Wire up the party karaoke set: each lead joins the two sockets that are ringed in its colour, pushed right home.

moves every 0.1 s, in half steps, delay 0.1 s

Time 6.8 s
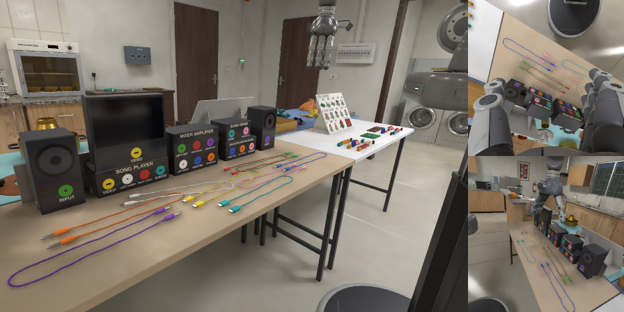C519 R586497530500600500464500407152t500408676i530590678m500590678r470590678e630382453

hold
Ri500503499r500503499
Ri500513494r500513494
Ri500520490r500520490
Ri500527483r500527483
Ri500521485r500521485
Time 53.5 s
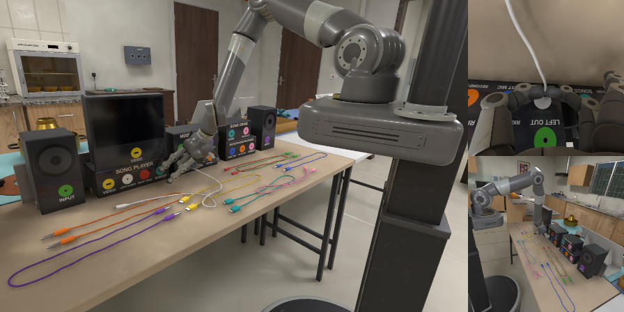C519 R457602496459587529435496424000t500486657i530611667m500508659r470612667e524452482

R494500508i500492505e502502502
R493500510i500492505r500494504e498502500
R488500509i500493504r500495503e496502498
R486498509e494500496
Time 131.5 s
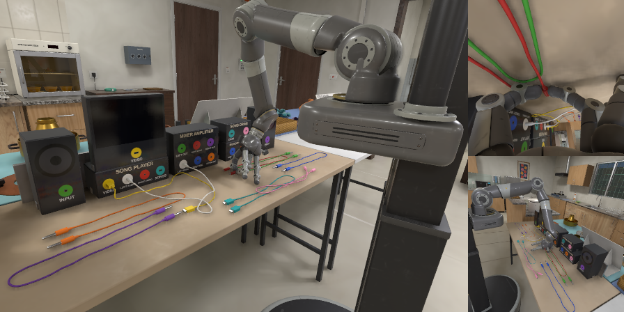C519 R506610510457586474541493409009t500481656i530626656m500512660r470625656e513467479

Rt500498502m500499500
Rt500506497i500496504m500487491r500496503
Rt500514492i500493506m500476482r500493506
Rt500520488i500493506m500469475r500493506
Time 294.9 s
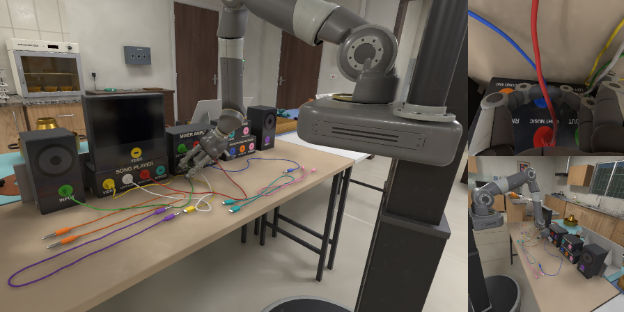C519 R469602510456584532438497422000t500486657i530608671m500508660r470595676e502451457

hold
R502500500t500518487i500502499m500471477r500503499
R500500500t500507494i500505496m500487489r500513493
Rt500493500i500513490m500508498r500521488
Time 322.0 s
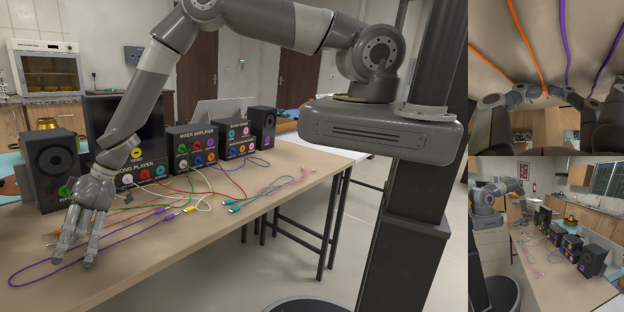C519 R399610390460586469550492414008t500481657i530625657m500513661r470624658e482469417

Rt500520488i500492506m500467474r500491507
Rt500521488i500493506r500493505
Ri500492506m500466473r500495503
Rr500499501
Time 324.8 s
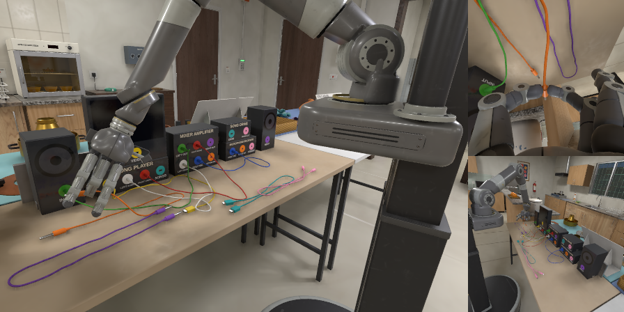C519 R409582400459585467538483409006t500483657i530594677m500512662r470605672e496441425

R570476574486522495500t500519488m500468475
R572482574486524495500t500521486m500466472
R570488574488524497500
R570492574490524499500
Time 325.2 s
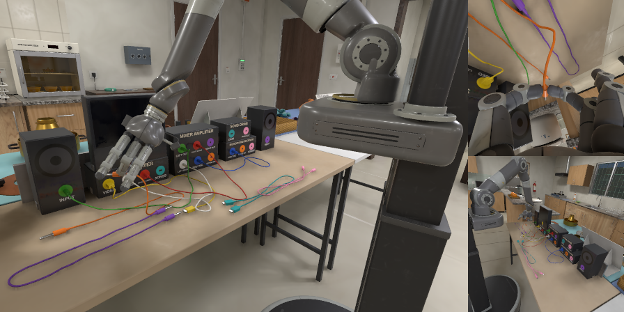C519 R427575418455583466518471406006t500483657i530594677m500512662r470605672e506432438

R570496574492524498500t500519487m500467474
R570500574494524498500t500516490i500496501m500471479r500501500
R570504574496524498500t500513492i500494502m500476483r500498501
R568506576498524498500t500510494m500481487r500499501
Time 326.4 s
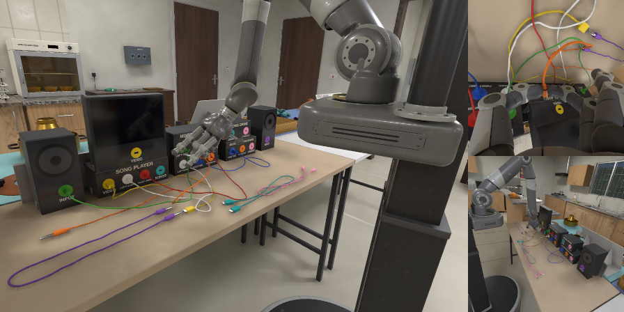C519 R471580469445583493464469412006t500483657i530594677m500512662r470604673e526426459

R556530575512526491500t500511494m500480487
R554534575514526491500t500513492m500477484r500501499
R551536577513526489500t500515491m500474481
R546540575513526487500t500517489m500471478
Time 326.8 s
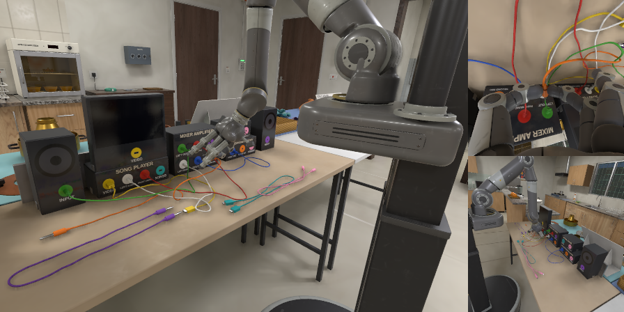C519 R484586487450586511446479419006t500483657i530594676m500512662r470607671e523430461

R540544576515526487500t500519488m500468475
R532546574513524487500t500521486m500466472
R518540563509518489500
R503532550508512494500
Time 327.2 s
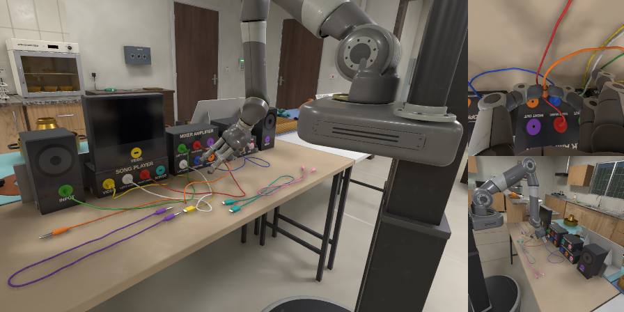C519 R494596504462588528430492429006t500483657i530594676m500512662r470603673e515439463

R492520535506506496500
R487510521502502498500
R487502515t500519487i500499500m500467474
R489500513t500516490i500496502m500471479r500503498
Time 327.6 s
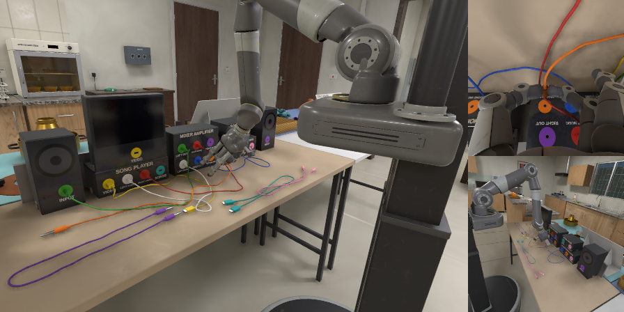C519 R493601512466588533426496433006t500483657i530594676m500512662r470603674e511445464

R490500509t500513492i500492503m500476483r500501500
Rt500511494i500494502m500479487r500501499
R498498500i500499500m500480488r500503498
Ri500504499r500502499
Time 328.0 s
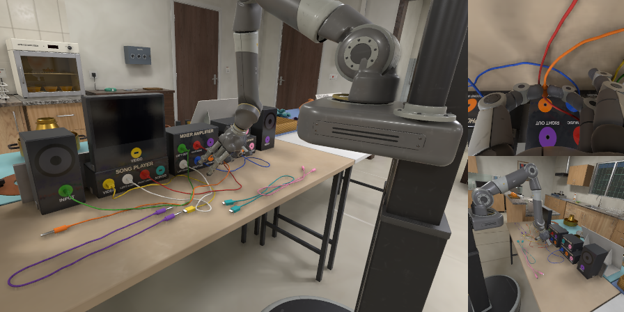C519 R491601515466588533426496433006t500483657i530589678m500512662r470603674e511445465

Ri500505498r500499500
Ri500504498r500500499
hold
Ri500502499r500497501
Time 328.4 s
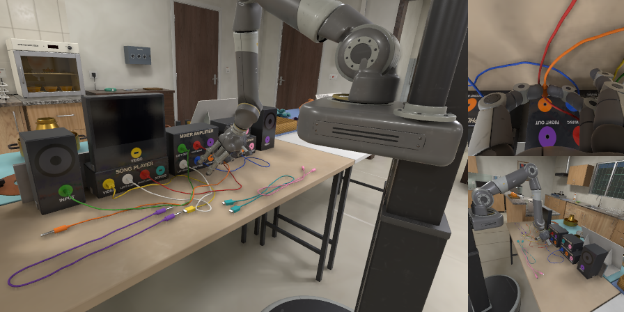C519 R491601515466588533426496433006t500483658i530592677m500512662r470603673e511445464

Rr500494503
Rr500493504
R500500502
R496500506r500496501
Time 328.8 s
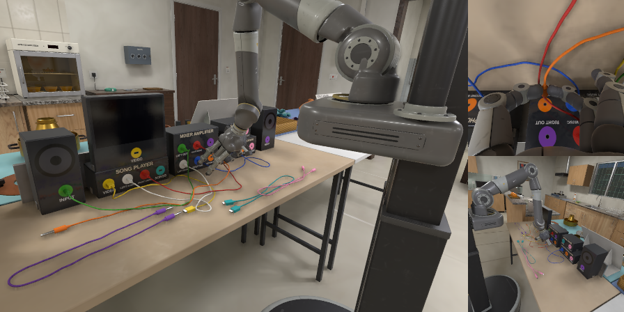C519 R491601515466588533426496433006t500483658i530594676m500512662r470599675e511445464

R493498510
R487496515
R483494517498500498500t500512494i500501500m500478486
R485496515t500514492m500475483r500501500
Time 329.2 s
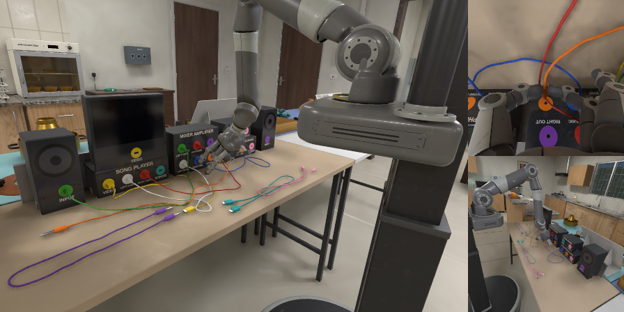C519 R490600517466588533426496433006t500483658i530594676m500512662r470594676e512445465

R487496513500500500500t500516490m500472480
R488498509t500518489m500469477
R490498507t500520487m500467474
R488496507t500522485m500464470
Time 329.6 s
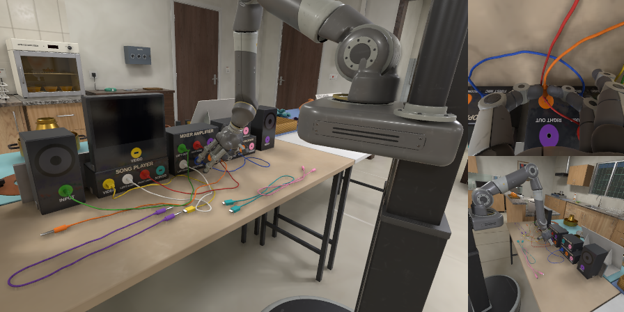C519 R488600519466588533426497433006t500483658i530595676m500512662r470593677e513445466

R488496507
R486498507t500523485
R486498507
R488496509498500500500
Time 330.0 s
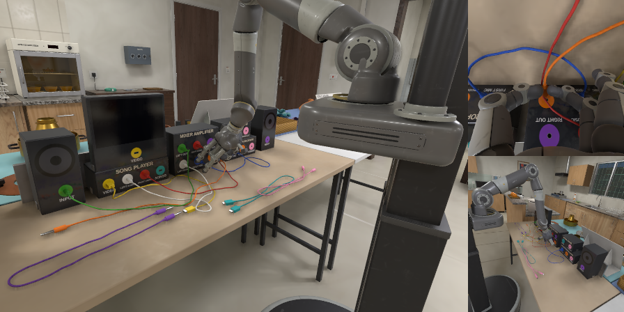C519 R487600520466588533426497432006t500483658i530595676m500512662r470593677e513446467

R489494511498498500500
R489494511498498500500
R488494507498500500500
R490496505
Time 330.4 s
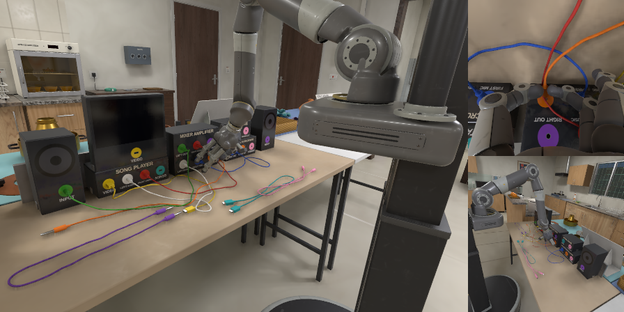C519 R486600522465588532429497430006t500483658i530595676m500512662r470592677e514446468

R492496504498502500500
hold
hold
R500498498498502500500
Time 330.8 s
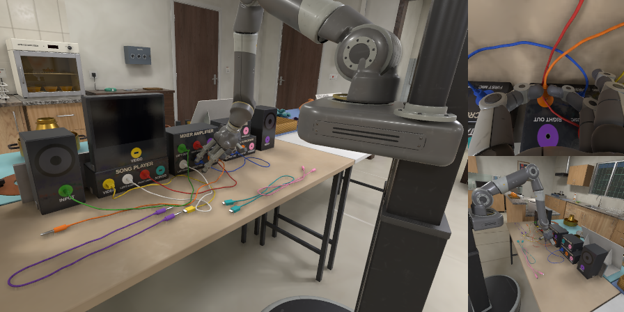C519 R485601522465588532429497429006t500483658i530595676m500512662r470592677e514446468

R508500494500500500500
R513500487
R517498481
R522496473494502494500
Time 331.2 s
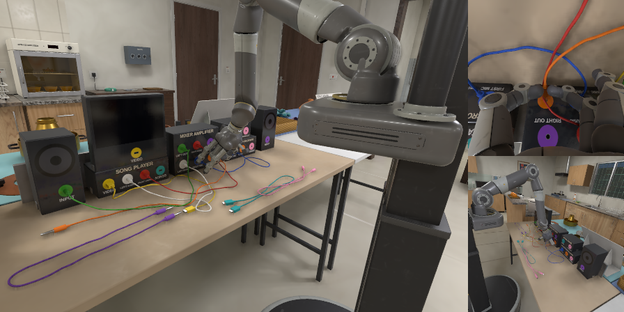C519 R487601520465588532430498429006t500483658i530595676m500512662r470593677e513446468

R528496466489500491500t500522485i500499500m500464471r500501500
R532496464485500487500t500519488i500498501m500468476r500498501
R534494462483502485500t500515490i500496502m500473481r500495502
R534492462483500483500t500514492m500475484r500497501
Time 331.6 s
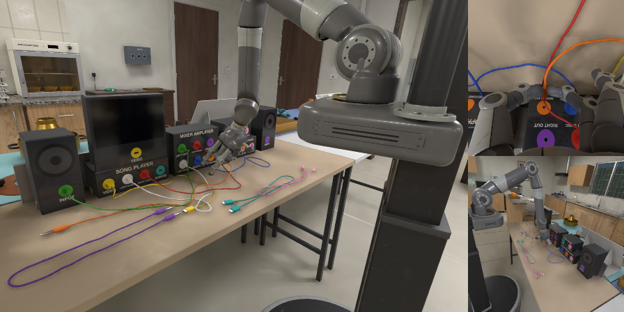C519 R494600512472593524429497430006t500483658i530593677m500512662r470593677e517442468

R532490462483500483500t500516490i500499500m500472481r500500499
R528478470485500485500t500518489i500502499m500469478r500502499
R525468479485500487500t500521486m500465473r500503499
R521460483485500487500t500523484m500463469
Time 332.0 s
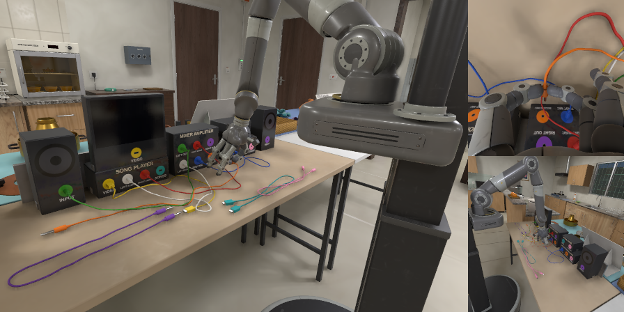C519 R501596505483598514429498430005t500483659i530592677m500512663r470593677e529435473

R521454487485500487500i500502499e598480532
R521454487487500491500e575478514
R519456489494500494500e558476501
R520468503504500506500e527470482
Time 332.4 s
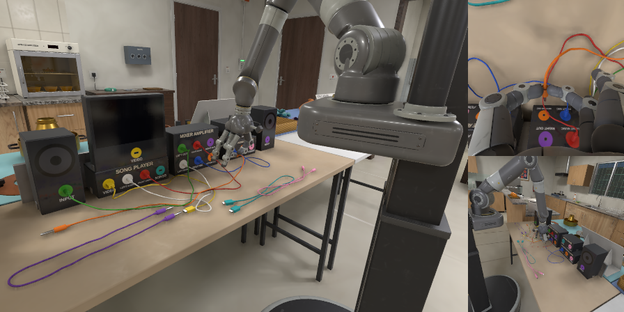C519 R506586502491599506428498430005t500483659i530594676m500512663r470594677e549429478

R519484515517500517500e482468459
R515492515519500519500m500464470
R509492510517500519500t500522485e433482444
R509490514517500517500t500523484m500463469e433490450
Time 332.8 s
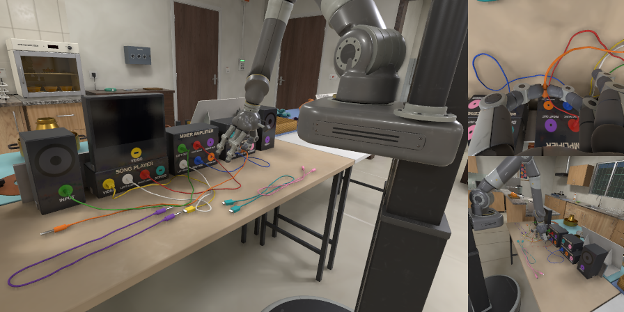C519 R509583504480597516429497430005t500483659i530594676m500512663r470594677e547423471

R509492516515500513500e450498465
R507494510510500507500e469502480
Rt500522485i500499500m500465471e483502491
Rt500519488i500496502m500469476r500496501
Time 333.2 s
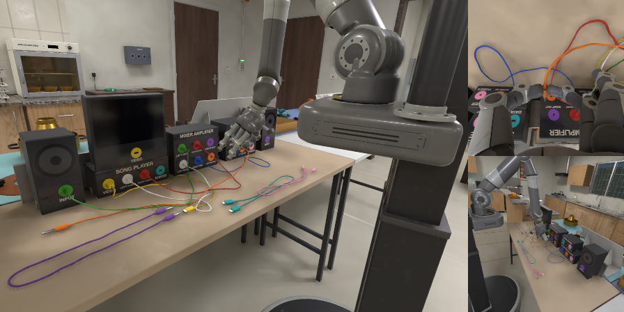C519 R510581507472593525429497430005t500483659i530594676m500512663r470594677e537422463

R500500500500500500500t500515490i500492503m500474481r500493503
Rt500512493i500495502m500479486r500495502
R500500500i500499500r500499500
Ri500504499r500503499
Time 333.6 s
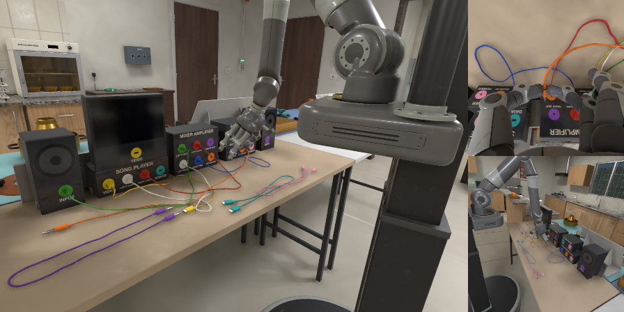C519 R510581507472593525429497430005t500483659i530588679m500512663r470589679e536422463

Ri500505498r500504498
hold
R498502502i500502499r500503499
R490506507502500502500
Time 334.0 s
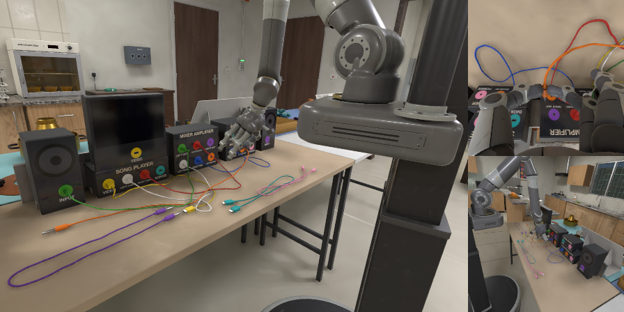C519 R510581507472593525429497430005t500483659i530593677m500512663r470592677e536422463

R481512515502502504500
R467518524502502506500
R462522530504504508500
R460524530504504508500
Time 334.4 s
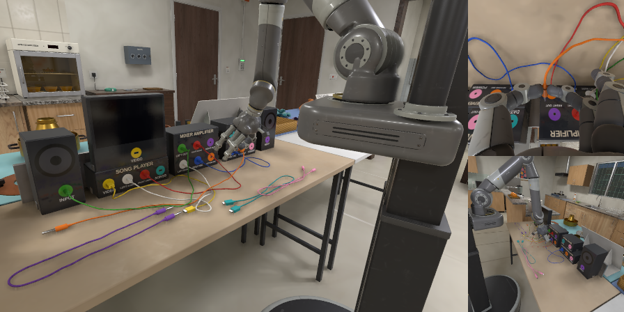C519 R505584511469591527428496431005t500483659i530593677m500512663r470594677e533425465

R462526528504504506500t500514491i500501500m500476483
R467528522504504506500t500514492i500500501m500477484r500499500
R475530513t500514491i500500501m500476483
R482530507502500502500t500516490i500499500m500473480r500501500
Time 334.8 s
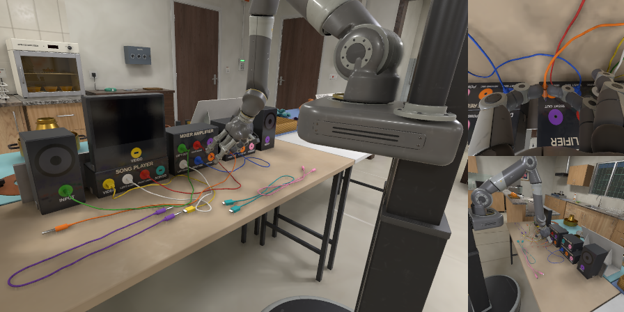C519 R498590516466589530426495433005t500483659i530594677m500512663r470594677e526433468

R488528501t500513492m500478485r500499500
R492526498t500512493m500479486r500499500
R492524496r500499500
R492522494r500501500
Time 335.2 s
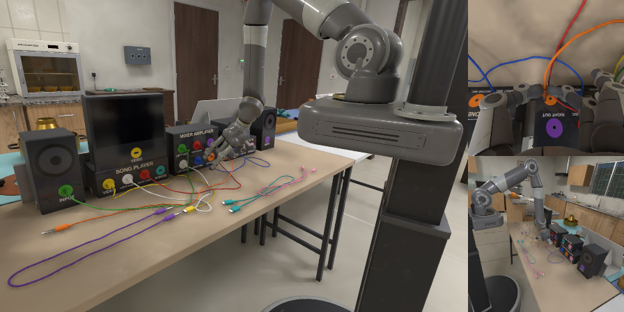C519 R494596517466589531426495433005t500483659i530593677m500512663r470593677e521440470

R490518493
R490510493
R492506492
R494504494
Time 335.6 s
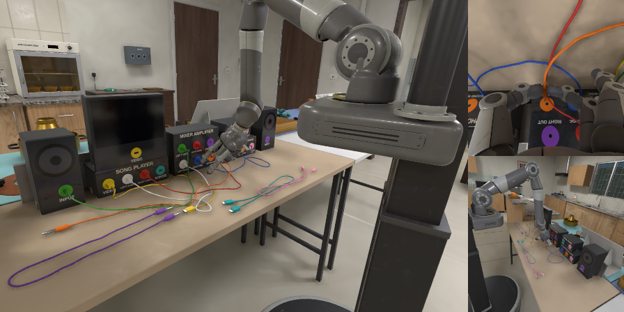C519 R492600516466589531426495433005t500483659i530593677m500512663r470594677e517443470

R496502496
hold
hold
hold
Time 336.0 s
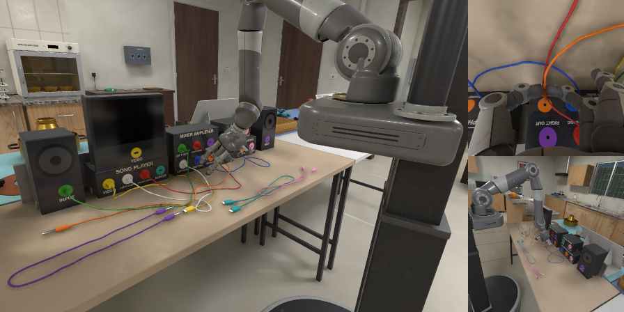C519 R491601515466589531426495433005t500483659i530593677m500512663r470594677e516444469

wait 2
R496498504496500500500
R492498508494500500500
R487496513490500501500t500513492i500501500m500477485r500501499
R485492517488500501500t500512493m500479486
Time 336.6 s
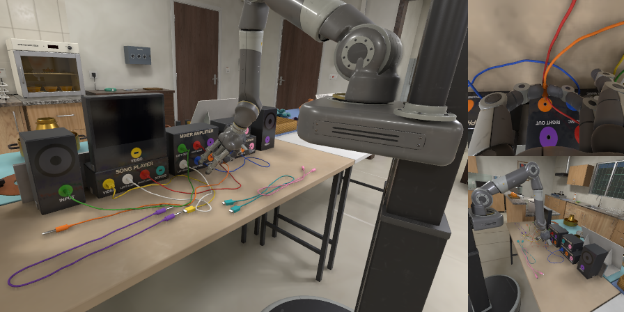C519 R490601516466589529426493433005t500483659i530593677m500512663r470594677e519443471

R489494517492500498500t500513492m500477485
R491496513496500500500t500516491m500474482
R490498507t500518489m500471479
R492498506t500520487m500468475
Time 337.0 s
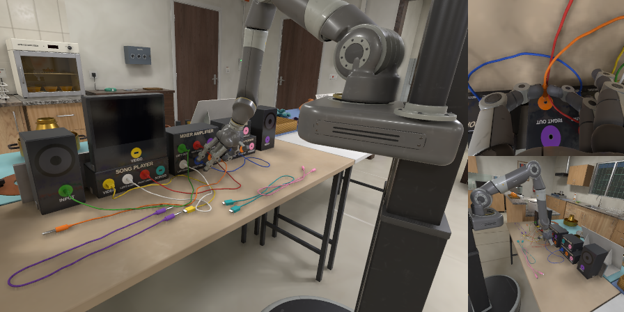C519 R488600519466591524426490433005t500483659i530594677m500512663r470594676e526442477

R492498508t500522485m500465472
R490500509t500524483m500463468
R490500509
R490498509
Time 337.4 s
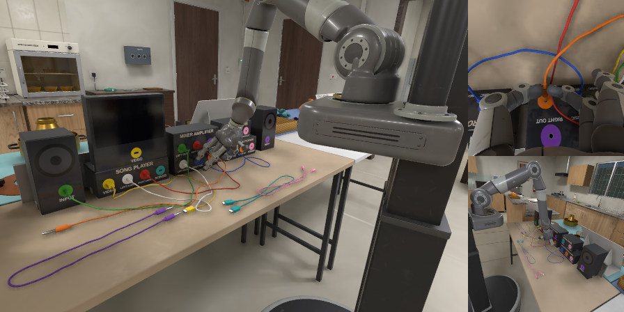C519 R487600520465591524427489432005t500483659i530594677m500512663r470594676e527443477

R490498509498502498500
R489498511498502498500
R489498511498502500500
R489498511
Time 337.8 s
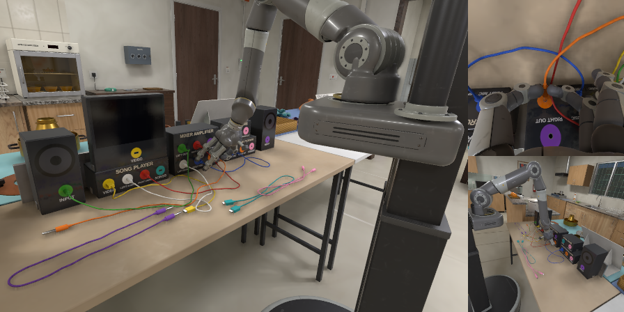C519 R487600520465591523429490431005t500483659i530594677m500512663r470595676e527443478

hold
R490498507496506498500
hold
hold
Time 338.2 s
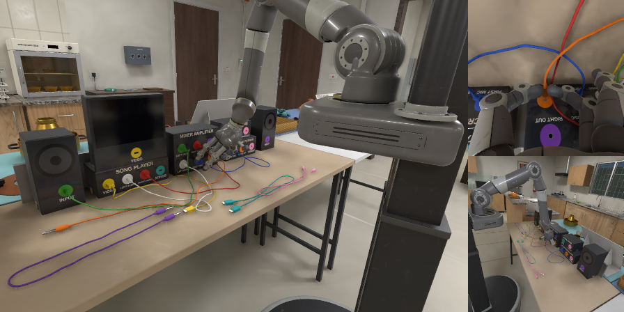C519 R486600521463590523430490429005t500483659i530594677m500512663r470595676e527444479

R494498506498504498500
R496498508500502500500
hold
R496498504
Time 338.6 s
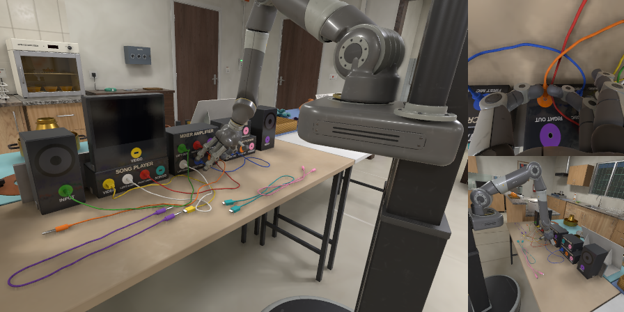C519 R486600521463590524431491428005t500483659i530594677m500512663r470595675e527444479

R494498502
hold
R494500502498504500500
R494502502
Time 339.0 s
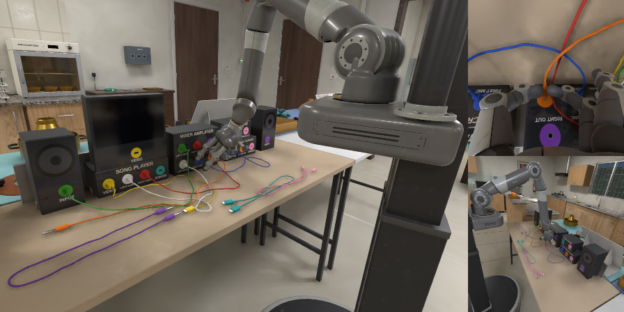C519 R486600521463590524431490428005t500483659i530594677m500512663r470596675e527444478

R496500504
hold
R494496504496508496500
R492494504494510494500
